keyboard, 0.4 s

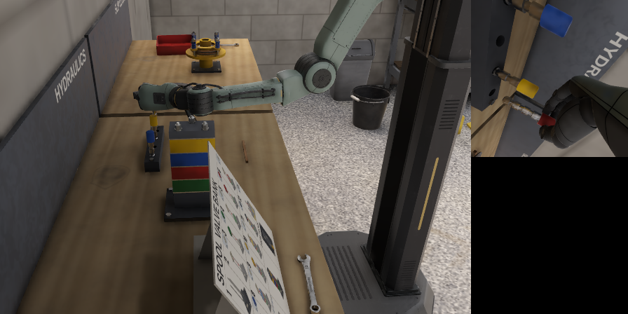R -262 567 1370, -21 19 96, -98 0 -21, 17, tips 20 38 148, 30 75 150, 8 74 150, -13 50 69. Base. Camera 733, 0 50 87, 100 -1 0

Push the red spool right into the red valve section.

> r17 x15 ring 0 1 0
